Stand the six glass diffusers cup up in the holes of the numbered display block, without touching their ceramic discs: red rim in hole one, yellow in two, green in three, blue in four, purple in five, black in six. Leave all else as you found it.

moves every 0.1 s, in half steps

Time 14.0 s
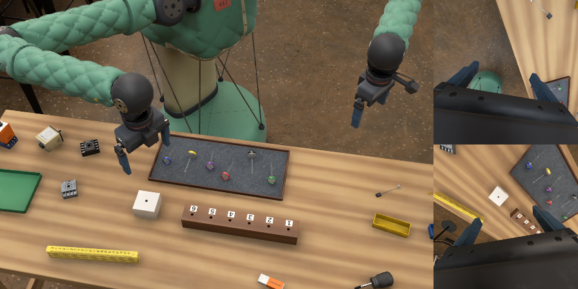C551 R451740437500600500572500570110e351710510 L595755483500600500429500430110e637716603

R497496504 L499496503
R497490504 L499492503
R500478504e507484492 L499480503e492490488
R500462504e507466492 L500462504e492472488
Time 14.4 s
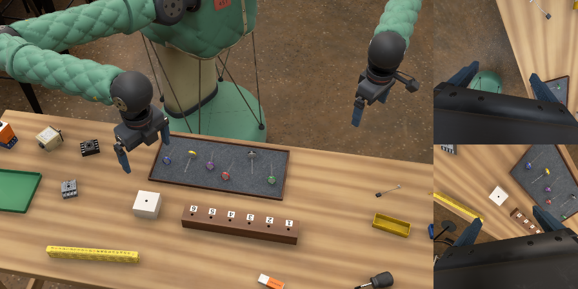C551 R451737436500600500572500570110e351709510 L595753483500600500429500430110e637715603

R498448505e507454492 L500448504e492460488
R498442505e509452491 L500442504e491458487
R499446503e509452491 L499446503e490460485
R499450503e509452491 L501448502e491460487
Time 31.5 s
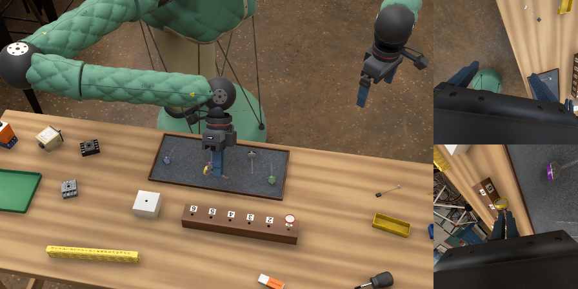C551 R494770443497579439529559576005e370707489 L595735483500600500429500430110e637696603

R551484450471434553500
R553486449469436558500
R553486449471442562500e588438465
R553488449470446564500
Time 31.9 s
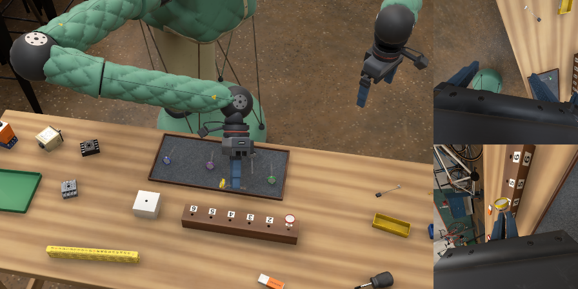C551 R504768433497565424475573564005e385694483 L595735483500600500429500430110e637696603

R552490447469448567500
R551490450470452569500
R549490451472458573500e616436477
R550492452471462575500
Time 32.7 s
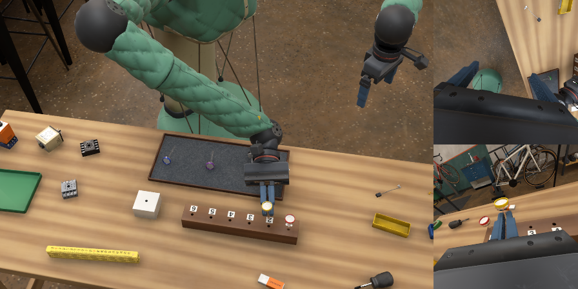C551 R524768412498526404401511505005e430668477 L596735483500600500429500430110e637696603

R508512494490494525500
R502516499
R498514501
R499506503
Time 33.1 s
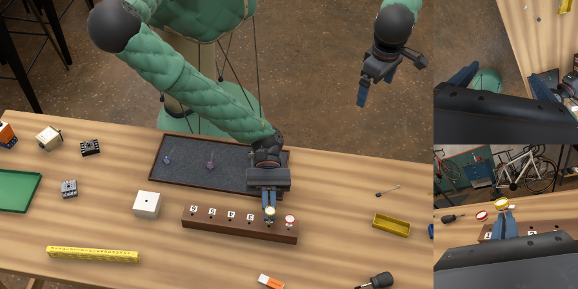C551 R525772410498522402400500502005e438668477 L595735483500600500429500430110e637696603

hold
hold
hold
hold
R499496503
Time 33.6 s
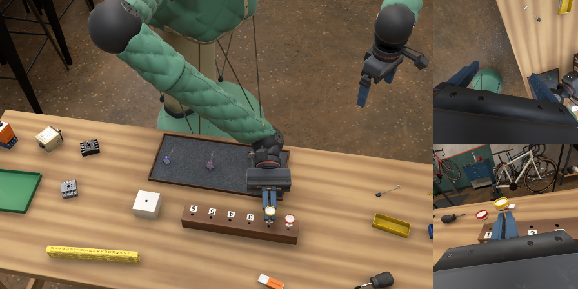C551 R525772411498522402400500502005e438668477 L596735484500600500429500430110e637696603

hold
hold
R497494504
hold
hold
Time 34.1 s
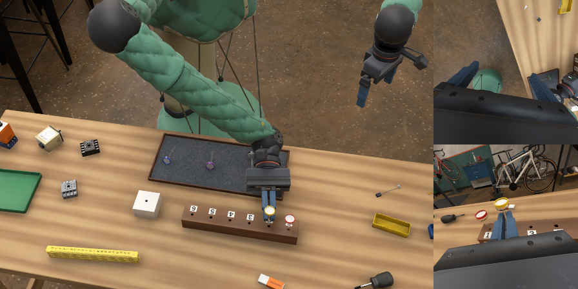C551 R525772411498522402400500502005e437668477 L595735483500600500429500430110e637696603

hold
R500500500
R500504500
R501506502
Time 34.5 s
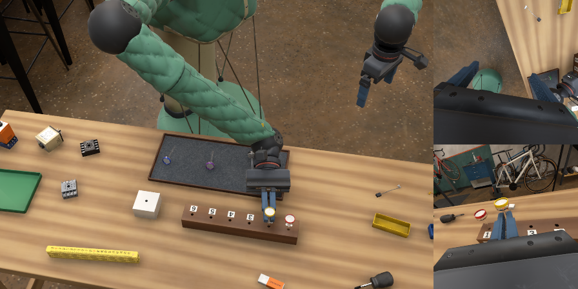C551 R525773410498522402400500502005e438668476 L595735483500600500429500430110e637696603

R501506502
R501508502
R499508503
hold
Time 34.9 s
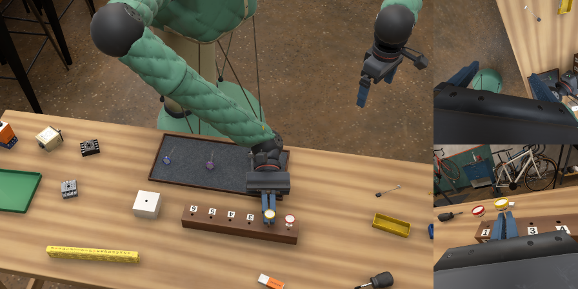C551 R525775410498522402400500502005e439670476 L595735483500600500429500430110e637696603

hold
hold
hold
R501500502
R501504502
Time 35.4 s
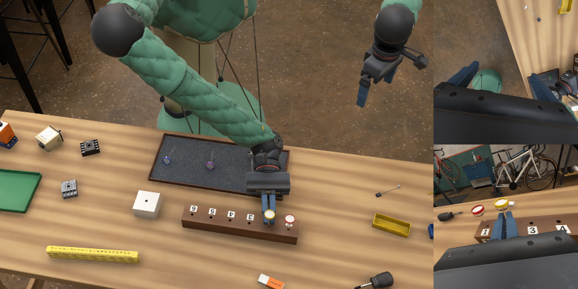C551 R525776410498522402400500502005e439670476 L595735484500600500429500430110e637696603

R499508503
R499506503498500501521
R499502503
hold
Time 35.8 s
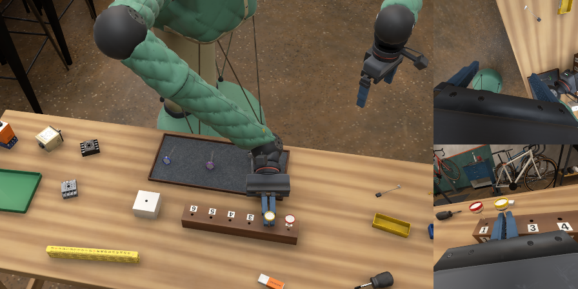C551 R525777410498521402400500502016e440671475 L595735483500600500429500430110e637696603

hold
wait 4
R500496504
hold
R500496509
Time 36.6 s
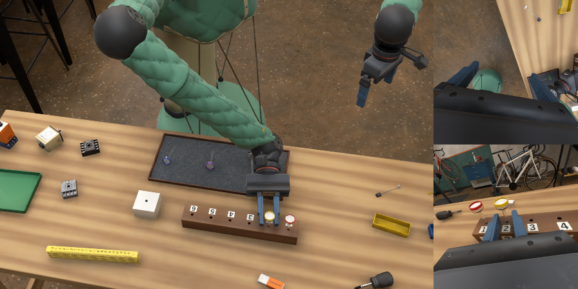C551 R525777411498521402400500502026e440671475 L595735483500600500429500430110e637696603

R500490522
R500484536504500500500e497502499
R501476542517500498500
R500472545532500497500
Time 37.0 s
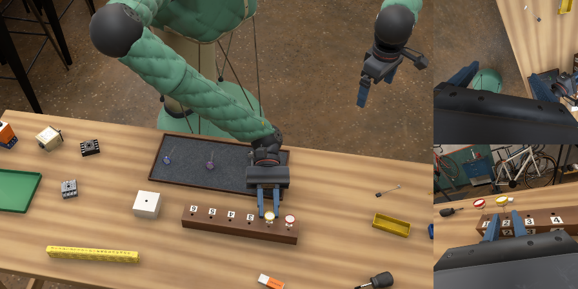C551 R525775416498527404400500502026e437669476 L595735483500600500429500430110e637696603

R503472555548500498500
R505476567557500498500
R508482579563500497500
R508490579565502496497e463488512
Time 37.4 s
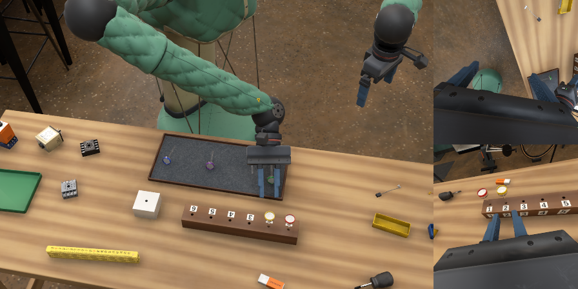C551 R525771427499556417400501502026e424662481 L595735484500600500429500430110e637696603

R511498580565502496500e473500505
R511504580564502499500e481510498
R511508580564502499500
R510512578566502498500
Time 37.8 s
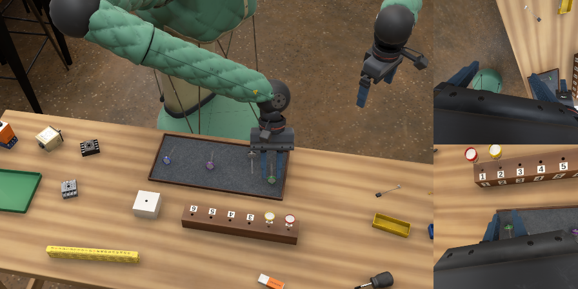C551 R528772446499590456400501504026e417662483 L595735483500600500429500430110e637696602

R509520572564502499500
R508528565562502498500
R505532549553502498500
R502530530539502498500
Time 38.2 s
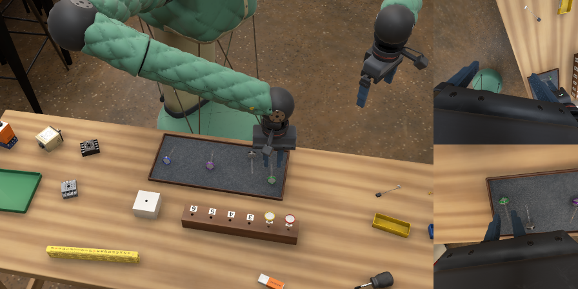C551 R530778458500600496400501506023e415670479 L595735483500600500429500430110e637696603

R500518513522502500500
R499504507509500500497
hold
hold
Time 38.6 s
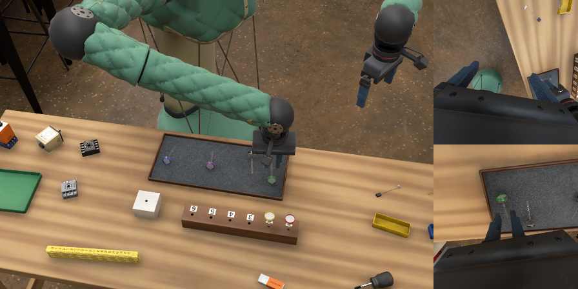C551 R530780460501600506400500507020e415673478 L595735483500600500429500430110e637696603

hold
hold
hold
hold
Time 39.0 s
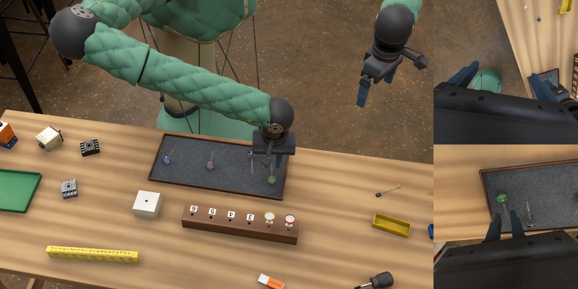C551 R530780460501600506400500507020e415673478 L595735483500600500429500430110e637696603

R500514504500500500497
R500532504
R500536504501500502500
R501528502500500500497
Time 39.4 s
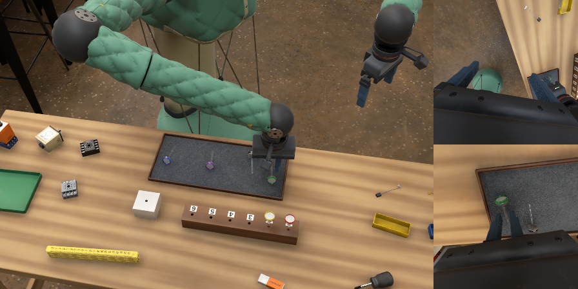C551 R530786460500600507400500507017e417675477 L595735483500600500429500430110e637696603

R501518502
R497510504500500500497
R498502505
R500498504500500500497
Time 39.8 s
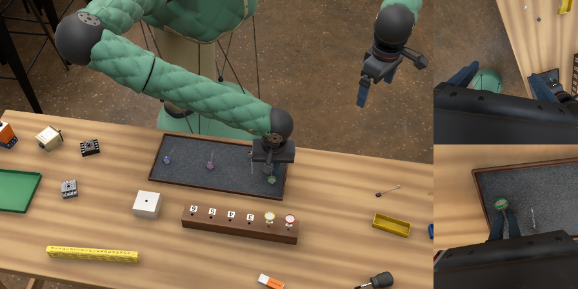C551 R530789460500600507400500506011e418676476 L595735483500600500429500430110e637696603

hold
R501496502500500500497
hold
R499498503
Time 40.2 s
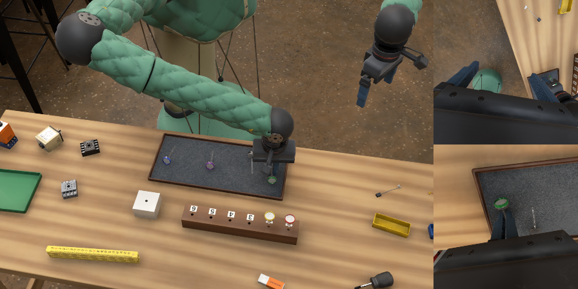C551 R530789460501600507400500506005e418676476 L595735483500600500429500430110e637696603

hold
hold
R499482503500500500508
R498466501496500502500
R498454496486502503500
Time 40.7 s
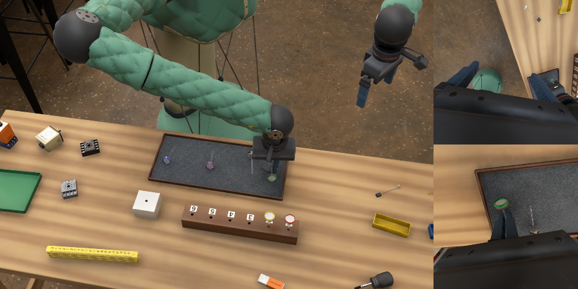C551 R530785460500600505400500506005e417675477 L595735483500600500429500430110e637696603

R495452489471502505500
R489448474457504508500e523454515
R483450457451504509500
R478456444446504509500
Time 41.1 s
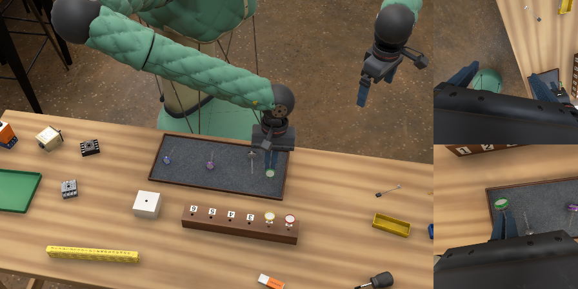C551 R527775453495597475401497510005e418665481 L596735484500600500429500430110e637696603

R474464435445504510500
R473470433445504510500
R473472429444506508500
R472474427444504508500
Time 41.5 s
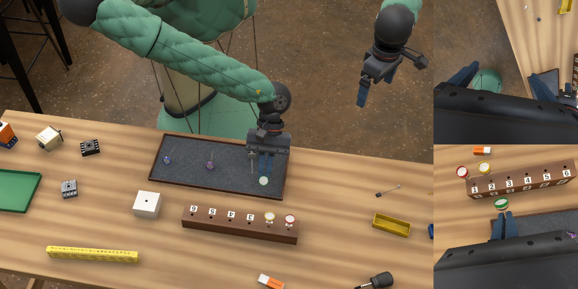C551 R522770438488580441401496515005e423656485 L595735483500600500429500430110e637696602

R470478428444504508500e543502492
R471482429445502506500e524536477
R471486429445502506500e520548470
R470492428443502506500e539540471
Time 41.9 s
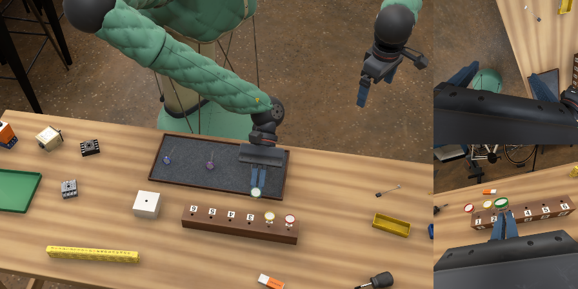C551 R516767423484551415402498518005e426659483 L595735483500600500429500430110e636696602

R474496435445502506500
R481504454454502505500
R488510472466500504500
R494514487481500503500
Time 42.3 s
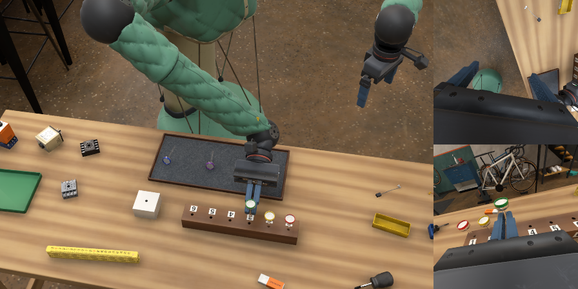C551 R512769413482523404402500519005e434663479 L596735483500600500429500430110e637696603

R496518496
R498512501
R499506503
hold
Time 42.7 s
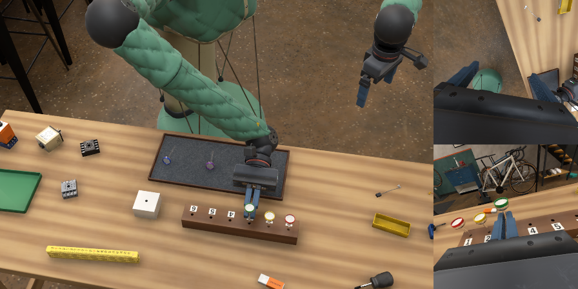C551 R512772413482522404402500519005e437665478 L595735483500600500429500430110e637696603

hold
hold
R499500503
R499504503
R501506502
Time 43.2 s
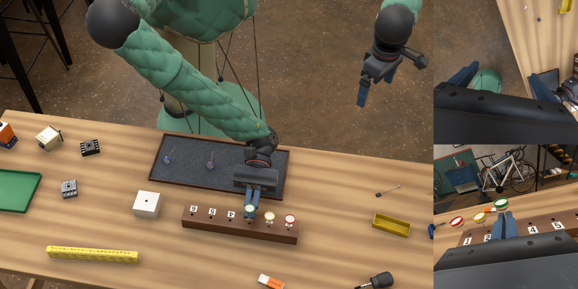C551 R512773413482522404402500519005e437666478 L595735483500600500429500430110e637696603

R501506502
R499506503
R499506503
R499504503
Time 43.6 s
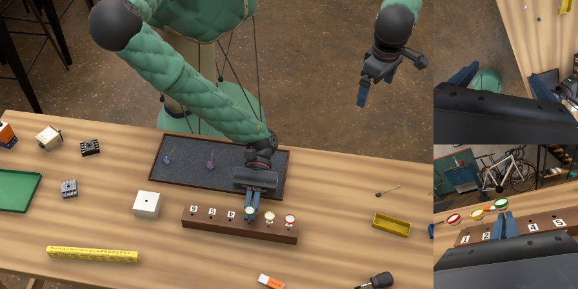C551 R512775413482522404402500519005e438667477 L595735483500600500429500430110e637696603

hold
hold
hold
R499500503
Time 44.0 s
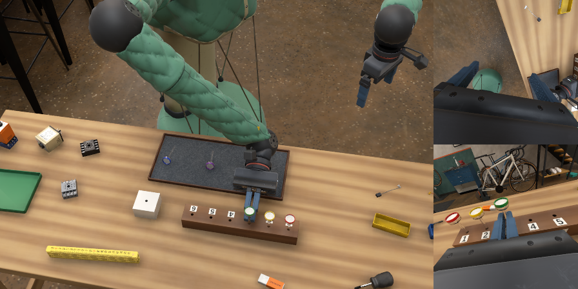C551 R512775413482522404402500519005e439667477 L595735483500600500429500430110e637696603

R499504503
R501506502
R501506502500500500521
hold
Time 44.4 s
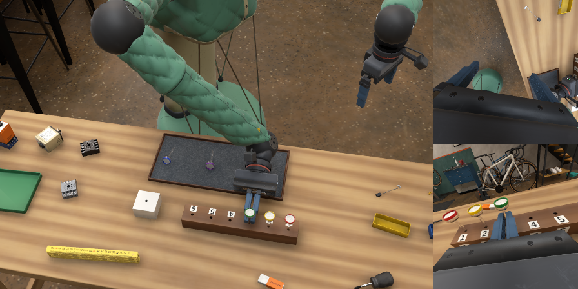C551 R512777413482522404402500519005e440668476 L595735483500600500429500430110e637696603

hold
R500496504
hold
hold
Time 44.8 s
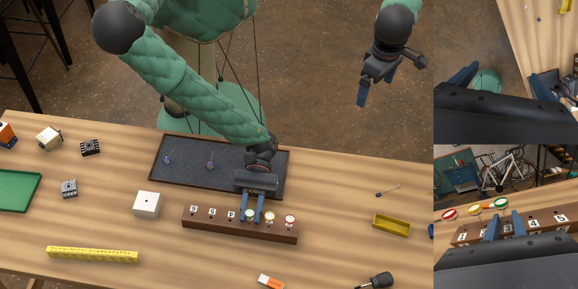C551 R512778413482523404402500519026e440669476 L595735483500600500429500430110e637696603

R499496503
hold
R500494509
R503490523
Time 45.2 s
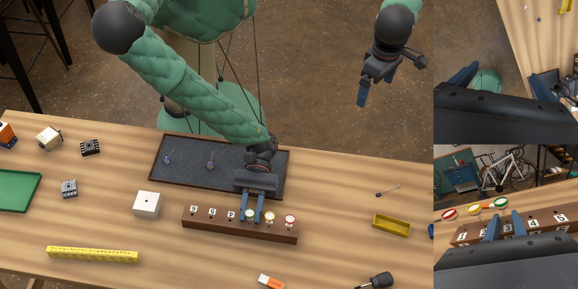C551 R512778413482523404402500519026e440668476 L595735483500600500429500430110e637696603

R505484536502500499500
R496474549515500495500
R481468561531502491500
R455468579546502488500
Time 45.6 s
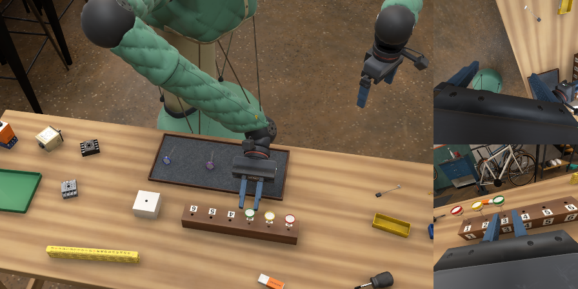C551 R511774423482533407402501519026e431664479 L596735483500600500429500430110e637696603

R432476592553502485500e350500531 L497496504
R424486590553502485500e340520534
R425494582549502486500e352536534
R430498575546502490497e368546535
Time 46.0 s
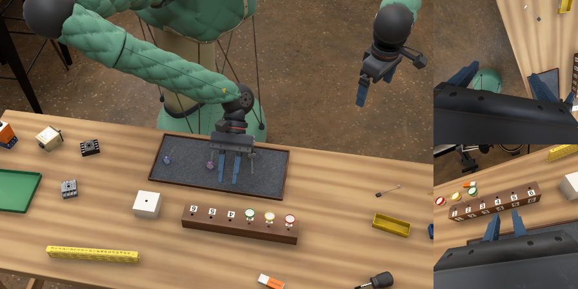C551 R497771440487566426402504521026e398666487 L595735484500600500429500430110e637696603

R438500565540504491500 L504498503
R445500555534504492500
R447500551530504494500
R448500548530502494500
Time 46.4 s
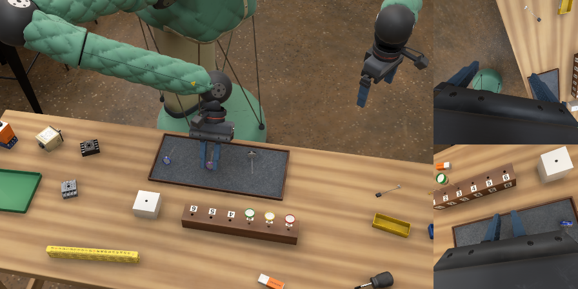C551 R485771452490583445403504524023e374678495 L596735484500600500429500430110e637696603

R453502544529502495500
R459504539524502495497e456528524
R463504537522502495500e476480528 L501498502
R463500537522502495500e485452532
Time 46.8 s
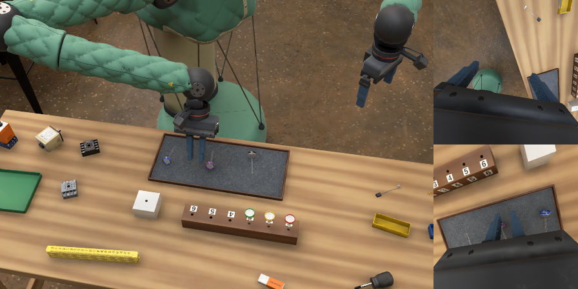C551 R476773460494592462403504526020e361684502 L595735483500600500429500430110e637696603

R463500537522502495500e490444534
R449508550533502495500e497414547
R430516566546504493500e496406558
R427520568547504492500e481444552 L499496503
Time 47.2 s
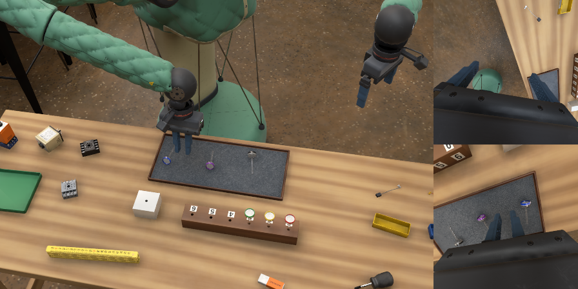C551 R468775469497598480404502528020e359665514 L595735483500600500429500430110e637696602

R444526553540504491500e477500525
R463526534530502494500e483522502
R485514514
R498502505504500500500
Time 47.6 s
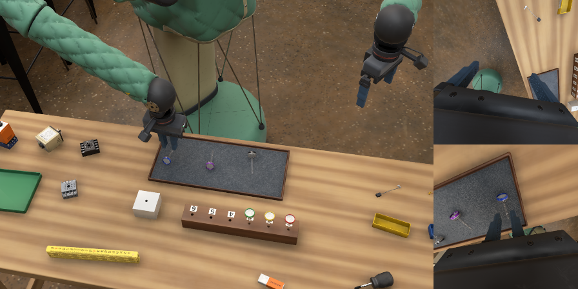C551 R457780478502600505405501530020e355663520 L595735483500600500429500430110e637696602

hold
hold
R500496504
hold
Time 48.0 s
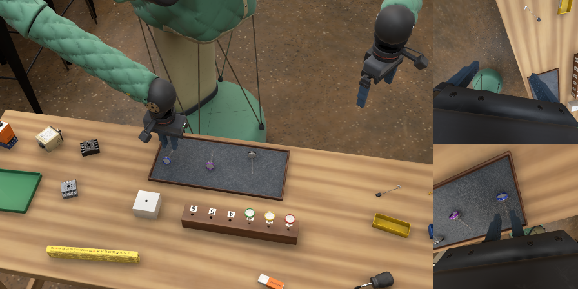C551 R458780478502600506405500530020e355663519 L595735483500600500429500430110e637696602

R499498503
R499498503
hold
hold
R499514503500500500497
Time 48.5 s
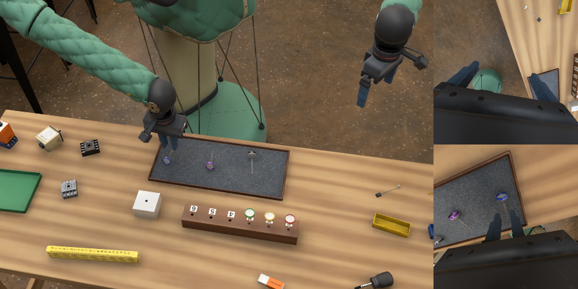C551 R458781478502600506405500530020e355664519 L596735483500600500429500430110e637696603

R499530503
R499534503
R500528504
R500518504
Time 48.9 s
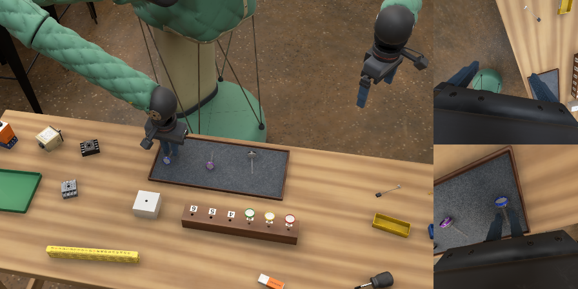C551 R458788478502600506405500530017e355667516 L595735483500600500429500430110e637696602

R500510504500500500497
hold
R501500502500500500497
hold
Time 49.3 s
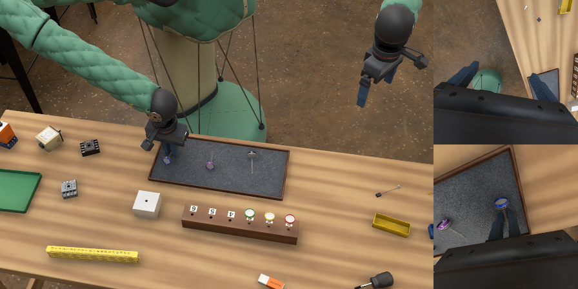C551 R458789478502600506405500530011e355669515 L596735483500600500429500430110e637696603

R499496503500500500497
R499496503
R499496503500500500497
hold
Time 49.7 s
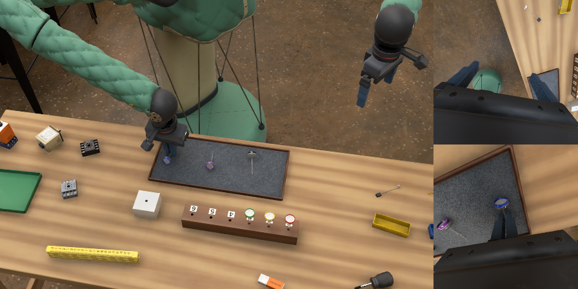C551 R458789478502600506405500530005e355669515 L595735483500600500429500430110e637696603

hold
R499482503
R500464500496500500500
R508450489483498502508
